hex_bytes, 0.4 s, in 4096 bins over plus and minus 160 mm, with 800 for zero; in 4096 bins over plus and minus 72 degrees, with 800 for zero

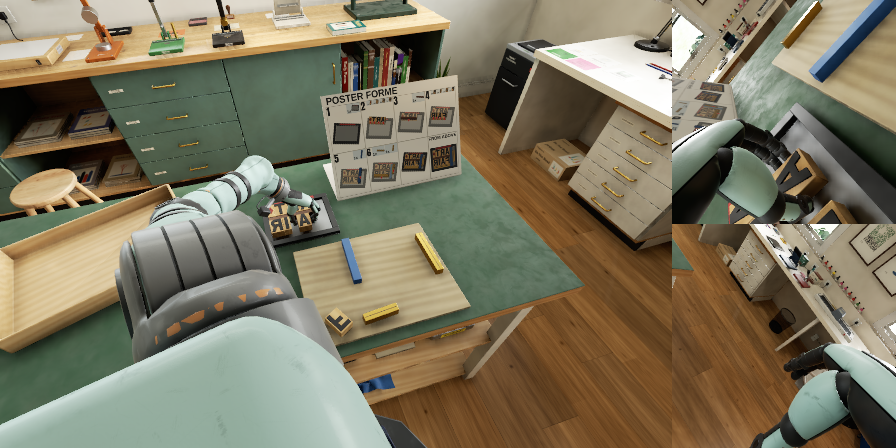R 462 413 -85, 0 100 0, 88 0 48, 81, tips 13 -10 103, 18 89 104, 3 90 105. L -110 652 619, 0 100 1, -97 0 -26, 37, tips 13 -14 104, 18 -64 105, 3 -64 105. Base. Head 61 46. Camera 1475, -2 73 68, 100 3 0

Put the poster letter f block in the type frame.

8008008008008008000008008008008008008008008008008057E07C86448117F77B580080F8008007F08008007F07FF800800800800800
